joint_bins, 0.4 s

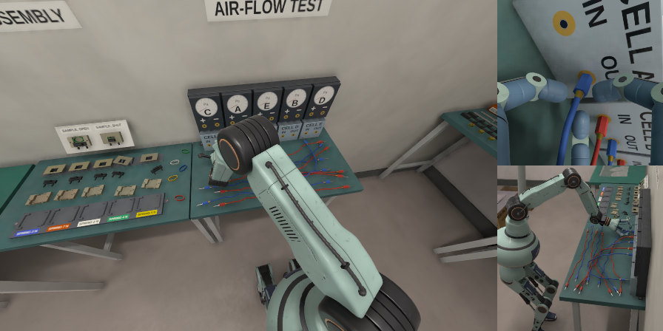R joints -29 55 96 40 -56 32, 648 237 44, 94 -7 -34, 16 -77 61, 27, tips 0 -22 132, 18 11 133, -19 11 133. Torso joints 254. Base. Head -10 54. Camera 46 197 693, 58 -10 -81, -17 -98 0

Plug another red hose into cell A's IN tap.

126 118 138 131 127 127 106 128 116 134 144 138 139 112 137 139 128 128 128 128 128 128
